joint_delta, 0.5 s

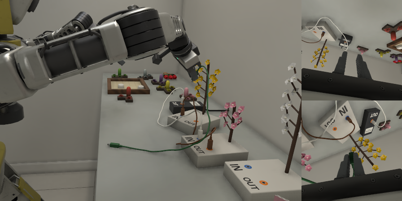R joints 111 21 -102 78 -92 53 -114, 619 -17 218, 59 33 -74, -6 93 36, 11. L joints 89 71 -61 135 -110 88 -121, 433 250 228, 71 -3 -71, 4 100 0, 25. Torso joints 361. Base. Camera 152 -779 385, 36 89 -29, 93 -37 4

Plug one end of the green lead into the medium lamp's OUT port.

R455445422475358444384489 L500499500500500500500500 B500500500
